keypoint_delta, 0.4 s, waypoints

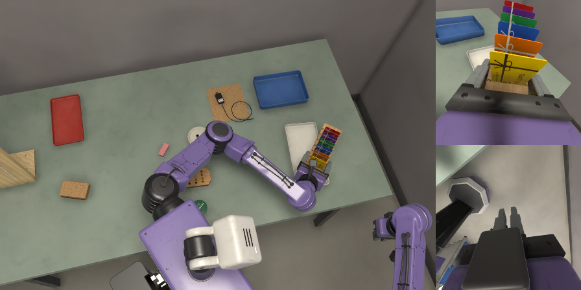R 522 1203 244, 0 100 0, 100 0 -8, 13. L 383 1294 530, 43 43 79, 88 -1 -48, 74. Base. Camera 1438, 2 91 41, 100 -2 0

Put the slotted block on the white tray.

R500500500 L550502528395500571404500483 B500500500
